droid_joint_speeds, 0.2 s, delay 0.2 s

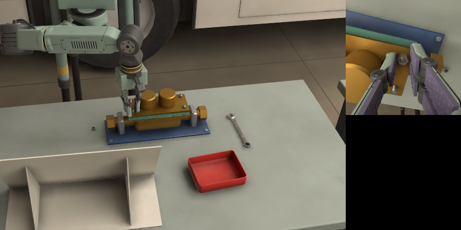R joints 38 113 -72 113 -62 97 57, 595 169 123, 0 0 -100, 39 -92 0, 18. Torso joints 604. Base. Camera 1814 242 1130, -76 3 -65, 2 100 3

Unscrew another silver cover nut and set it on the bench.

[-0.01, -0.03, -0.01, 0.01, -0.03, 0.00, 2.00, 0.84, 0.008, 0.000, 0.000, 0.00]
